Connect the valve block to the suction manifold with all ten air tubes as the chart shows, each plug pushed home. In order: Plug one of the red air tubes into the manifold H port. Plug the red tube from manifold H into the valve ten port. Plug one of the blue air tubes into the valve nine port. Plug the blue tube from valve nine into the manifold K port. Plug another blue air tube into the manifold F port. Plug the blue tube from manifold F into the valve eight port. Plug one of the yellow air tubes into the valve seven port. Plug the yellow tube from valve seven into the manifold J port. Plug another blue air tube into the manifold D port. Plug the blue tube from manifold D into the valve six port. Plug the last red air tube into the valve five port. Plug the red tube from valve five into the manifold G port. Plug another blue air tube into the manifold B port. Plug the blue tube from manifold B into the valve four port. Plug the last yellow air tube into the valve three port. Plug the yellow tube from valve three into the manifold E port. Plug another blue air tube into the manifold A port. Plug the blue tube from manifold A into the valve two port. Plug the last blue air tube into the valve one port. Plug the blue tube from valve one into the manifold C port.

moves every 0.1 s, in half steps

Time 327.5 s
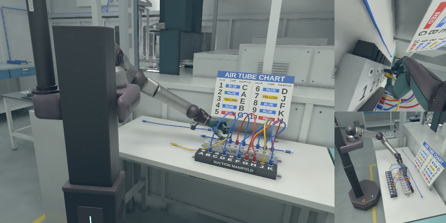C517 R582623533544554428585499552001t518534606i519556607m506545563r490543556l478542551e462548537

R491506511512498508500
R492500509515500508500
R489500512516500509500
R488502514518500510500
R488502516516500512500
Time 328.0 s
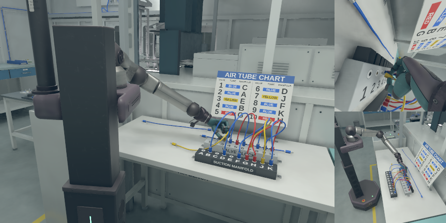C517 R580623534542561433585499552001t518534607i519556607m506545563r490543556l478542551e463542539

R488504516518498513500
R487504518515498510500
R489506512507498504500
R493506505495500496500t505523485
R494506500493500496500
